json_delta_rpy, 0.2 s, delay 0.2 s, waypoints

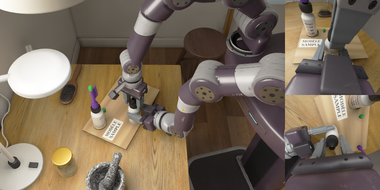R 458 -190 875, 0 1 -100, 69 -72 0, 46. L 456 -186 825, 58 -71 -40, -78 -63 0, 47. Base. Camera 557 442 1765, -12 -59 -80, -97 23 -2

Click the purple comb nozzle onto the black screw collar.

{"right": {"position": {"x": 1.3, "y": -4.1, "z": 34.1}, "rotation": {"roll": 0.1, "pitch": -0.1, "yaw": -0.2}}, "left": {"position": {"x": 0.0, "y": -0.3, "z": 0.5}, "rotation": {"roll": 0.0, "pitch": 0.0, "yaw": -0.1}, "grip": 0.46}, "base": {"forward": -0.4, "left": 0.0, "turn_left": 0.0}}
